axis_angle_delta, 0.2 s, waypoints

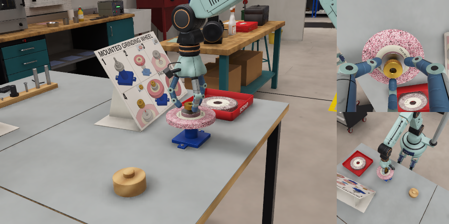R 488 -55 120, 0 0 -100, 68 -73 0, 52, tips 0 -34 146, 30 17 146, -30 17 147. Base. Camera 94 827 476, 44 -82 -37, -89 -45 -5

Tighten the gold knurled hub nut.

position: 0.0 0.0 0.0; rotation: 0.00 0.00 1.00 27.5; gripper: 5.2; thumb: 0.0 0.0 0.0; index: 0.1 0.1 0.0; middle: 0.0 0.0 0.0
base: 0.0 0.0 0.0
